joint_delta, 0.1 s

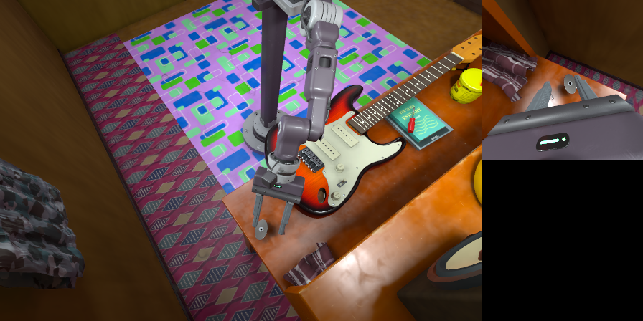R joints 27 89 -17 29 9 26 16, 682 -435 54, 43 -42 -79, -70 -72 0, 56. Camera 796 -532 695, -43 16 -89, 46 89 -6

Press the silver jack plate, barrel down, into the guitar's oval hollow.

R532562522381464542510500
